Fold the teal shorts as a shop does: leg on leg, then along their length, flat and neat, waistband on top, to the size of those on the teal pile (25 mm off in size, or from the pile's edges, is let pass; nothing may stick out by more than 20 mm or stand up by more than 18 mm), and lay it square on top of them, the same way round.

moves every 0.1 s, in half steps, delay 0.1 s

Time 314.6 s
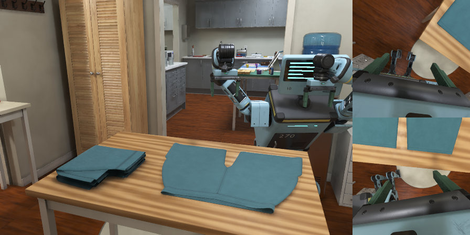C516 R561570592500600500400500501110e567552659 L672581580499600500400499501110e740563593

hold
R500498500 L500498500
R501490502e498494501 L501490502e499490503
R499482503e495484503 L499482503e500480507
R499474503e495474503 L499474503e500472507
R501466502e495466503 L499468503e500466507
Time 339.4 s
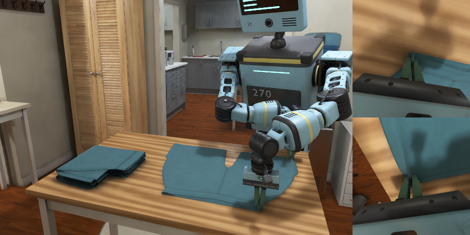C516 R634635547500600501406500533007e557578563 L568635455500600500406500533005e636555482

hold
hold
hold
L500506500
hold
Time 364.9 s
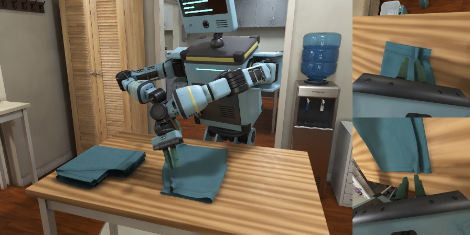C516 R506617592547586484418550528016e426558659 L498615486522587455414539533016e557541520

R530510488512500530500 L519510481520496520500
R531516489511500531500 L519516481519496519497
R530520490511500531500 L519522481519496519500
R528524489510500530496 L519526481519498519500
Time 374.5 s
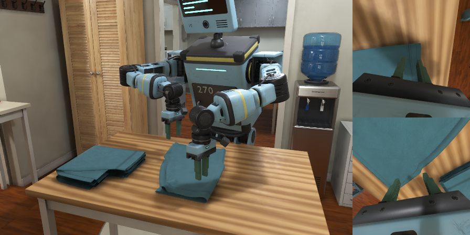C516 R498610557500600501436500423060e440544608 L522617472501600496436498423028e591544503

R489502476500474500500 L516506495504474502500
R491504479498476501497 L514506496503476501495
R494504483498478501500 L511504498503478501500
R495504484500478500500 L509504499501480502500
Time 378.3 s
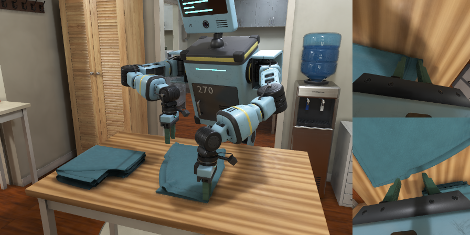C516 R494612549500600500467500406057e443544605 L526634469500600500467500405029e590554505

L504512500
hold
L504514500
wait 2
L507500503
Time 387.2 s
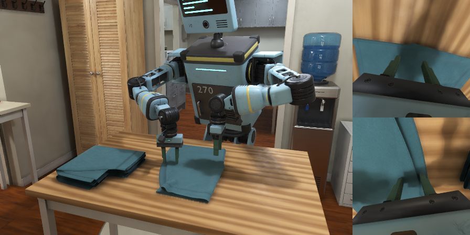C516 R495633536502600499401502514045e452559599 L544618530500600500467500406056e614545501

R500506500
R500506500
R500504500
R500504500
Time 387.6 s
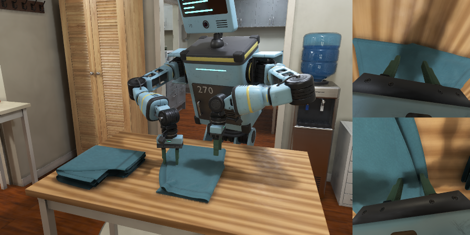C516 R495634536502600499401502514045e452560599 L544618530500600500467500406056e614545501

R500504500
R500504500
R500504500
R500504500
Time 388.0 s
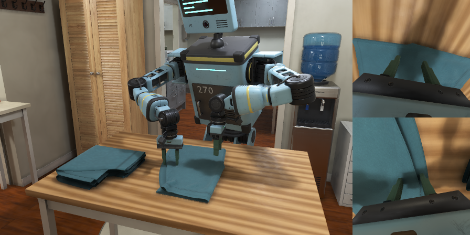C516 R495635536502600499401502514045e452560599 L544618530500600500467500406056e614545501

hold
R498504501
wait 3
R498504501501500502500
R500504500502500503497
hold
R503504501501500502496
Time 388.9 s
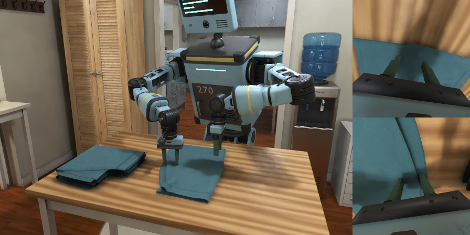C516 R495635536502600500401502514042e453560598 L544618530500600500467500406056e614545501

R504502500
R504502500500500500495
R504504500
R504504500500500500496
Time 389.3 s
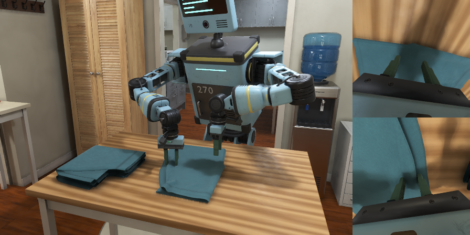C516 R496635536502600500401501514033e453560598 L544618530500600500467500406056e614545501

R506502501
R504502500500500500496
R506504498
R504504500501500502497
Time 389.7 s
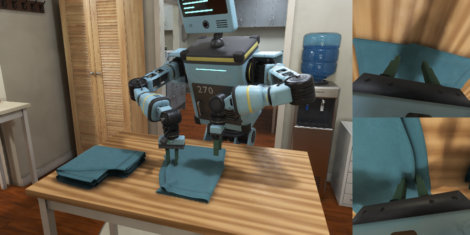C516 R497635535502600500401502514024e454560598 L544618530500600500467500406056e614545501

hold
hold
R503502501500500500497
R504502500
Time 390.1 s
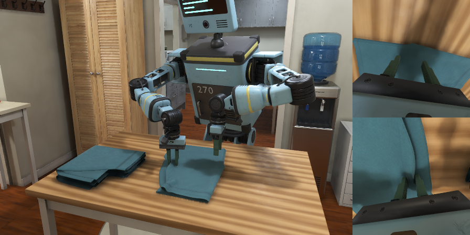C516 R497635535501600500401501514021e454560597 L544618530500600500467500406056e614545501

R504504500500500500495
R507504500
R506502501500502500496
R507502500
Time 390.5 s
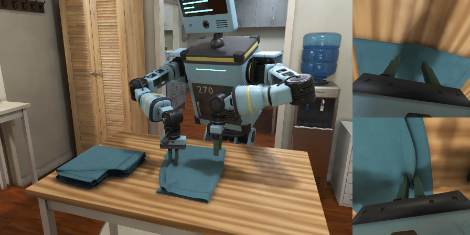C516 R498635535501600500401501514013e455560597 L544618530500600500467500406056e614545501

R506504501500500500495
R507504500500498500495
hold
R503502501502500499500
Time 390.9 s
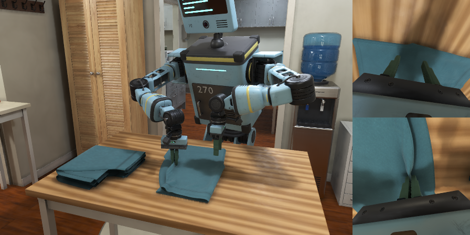C516 R500635535501600499401501514003e455561596 L544618530500600500467500406056e614545501

hold
R501504502500500500490
hold
hold
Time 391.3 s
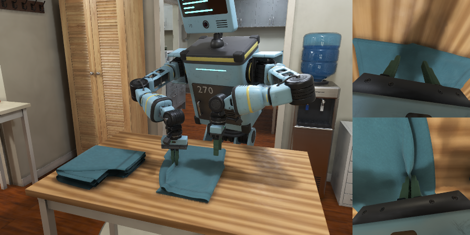C516 R500635535501600500401501514003e455561596 L544618530500600500467500406056e614545501

R500498500
R498494501
R497492502
R494490502
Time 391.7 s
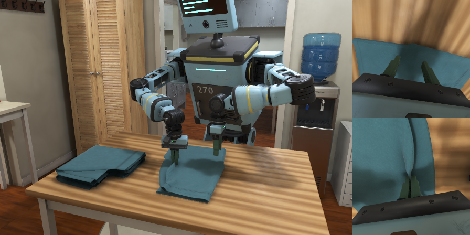C516 R500634535501600500401501514003e455560596 L544618530500600500467500406056e614545501

R492490503
R492492503
R489494502
R488494503 L500500500
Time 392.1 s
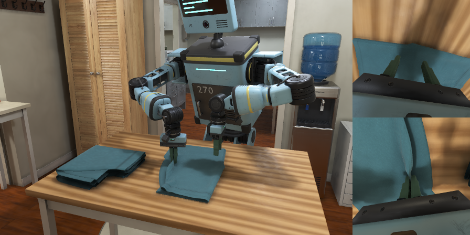C516 R498632536501600500401501514003e454559597 L544618530500600500467500406056e614545501

R488498503
R488500503
R488502503
R488502503
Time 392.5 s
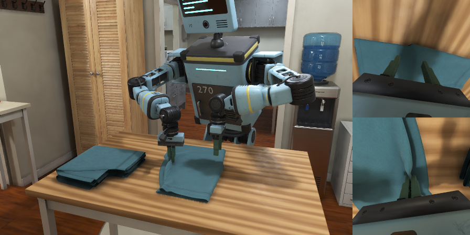C516 R496632536501600500401501514003e452559599 L544618530500600500467500406056e614545501

R488502503
R491502504
hold
hold
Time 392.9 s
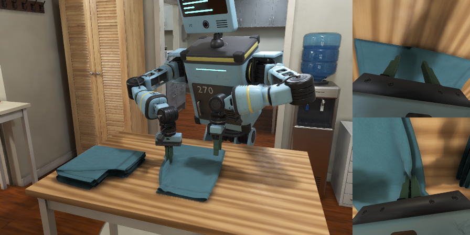C516 R493632537501600500401501514003e451559600 L544618530500600500467500406056e614545501

hold
R498506501
R497510499
R496512500
R497510502500500500510
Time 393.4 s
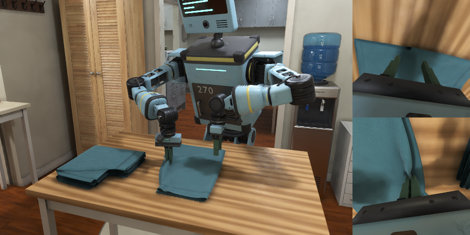C516 R493633537501600500401501514003e451560600 L544618530500600500467500406056e614545501

R497506502500500500506
hold
hold
hold
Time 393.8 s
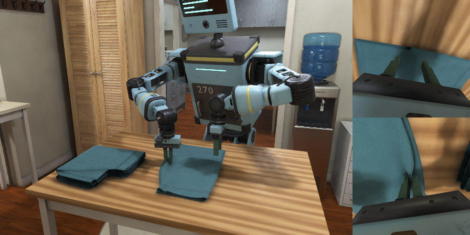C516 R492634537501600500401501514008e451560601 L544618530500600500467500406056e614545501

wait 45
R500500500500500500508
R497500499
R494500502500500500510
R489500502
